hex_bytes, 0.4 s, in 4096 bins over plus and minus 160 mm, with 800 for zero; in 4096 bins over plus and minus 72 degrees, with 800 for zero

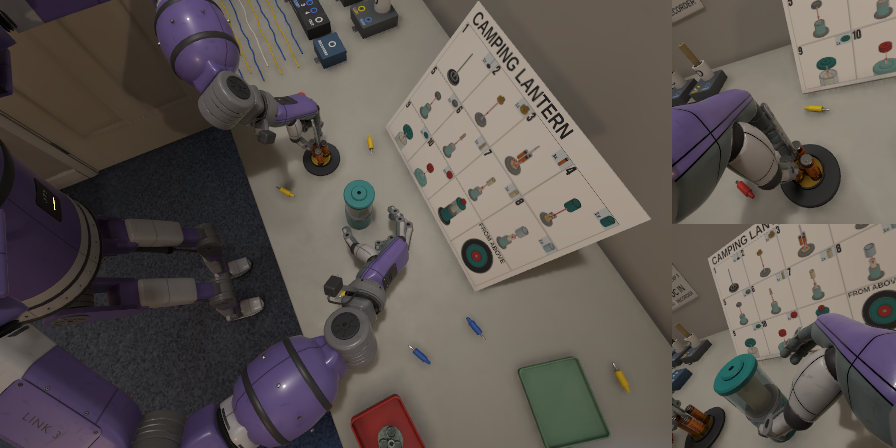R 19 587 198, -30 48 82, 94 0 34, 76, tips 15 1 124, 23 93 125, 6 92 125, -10 40 66. L -99 610 397, 15 98 -13, -69 1 -72, 2, tips 16 -35 124, 16 -58 125, 7 -45 63, -10 -43 55. Base. Camera 681, -7 94 32, 100 8 0

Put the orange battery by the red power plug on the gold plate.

60E7F78D482C8F57EE3448008008008008008008008008008008008007FF7FF806800800800FFF800800800800800800800800800800800800800800800
